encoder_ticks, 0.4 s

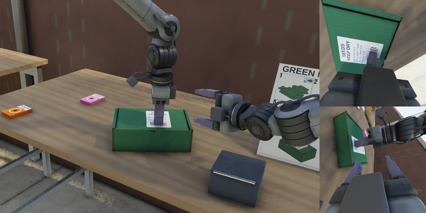R joints -19 37 -54 103 34 11 -64, 338 -106 178, 88 45 -17, 20 -3 98, 70. L joints 70 -3 -121 63 -55 -5 62, 440 -11 89, 0 0 -100, -99 14 0, 0. Torso joints 631. Base. Camera -460 188 525, 90 -20 -39, -20 -98 5
1832,2473,1438,3225,2430,2171,1317,70,2842,2012,667,2760,1427,1988,2753,0,631,0,0,2048

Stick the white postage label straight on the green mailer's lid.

1832,2474,1438,3229,2430,2168,1315,70,2895,2047,672,2857,1408,1984,2800,40,629,0,0,2048
